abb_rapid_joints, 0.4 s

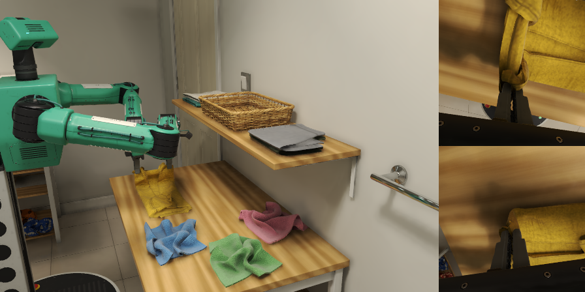R joints 77 18 -90 94 79 -78 -103, 558 36 95, 1 17 -99, 0 -99 -17, 4. L joints 85 20 -103 118 80 -86 99, 416 35 95, -1 12 -99, 0 -99 -12, 4. Torso joints 604. Base. Camera 192 -1525 679, 35 89 -30, 93 -37 -2
T_ROB_R: MoveAbsJ [76.9,17.9,-89.8,94.1,78.8,-77.6,-103.4], vmax, fine, tool0;
T_ROB_R: g_MoveTo 4.5;
T_ROB_L: MoveAbsJ [84.9,20.4,-102.8,117.6,80.3,-86.3,98.8], vmax, fine, tool0;
T_ROB_L: g_MoveTo 4.2;
Set_torso [604.0];
Set_base [0.0,0.0,0.0];

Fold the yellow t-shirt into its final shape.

T_ROB_R: MoveAbsJ [76.3,25.5,-86.9,99.6,80.5,-75.3,-106.3], vmax, fine, tool0;
T_ROB_R: g_MoveTo 2.3;
T_ROB_L: MoveAbsJ [86.3,13.4,-101.1,113.3,83.8,-90.5,101.1], vmax, fine, tool0;
T_ROB_L: g_MoveTo 2.6;
Set_base [-0.1,0.0,0.0];
